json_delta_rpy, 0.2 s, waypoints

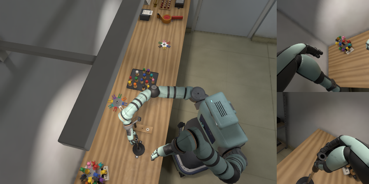R 576 -82 281, -36 24 -90, 51 86 3, 11, tips 13 27 104, 18 49 105, 3 52 105. L 486 112 641, 0 0 -100, -100 0 0, 81, tips 13 10 103, 18 -89 104, 3 -90 105. Base. Camera 595 250 1498, -10 -49 -87, -95 30 -6

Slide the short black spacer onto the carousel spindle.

{"right": {"position": {"x": -0.4, "y": -0.2, "z": -5.1}, "grip": 0.00, "thumb": {"thumb_x": 1.5, "thumb_y": 11.0, "thumb_z": -3.3}, "index": {"index_x": -0.8, "index_y": -8.1, "index_z": -3.1}, "middle": {"middle_x": 0.3, "middle_y": -3.9, "middle_z": -1.4}}, "left": {"position": {"x": 0.1, "y": 0.1, "z": -0.1}, "rotation": {"roll": 0.0, "pitch": 0.1, "yaw": 0.0}}, "base": {"forward": 0.0, "left": 0.1, "turn_left": 0.0}}
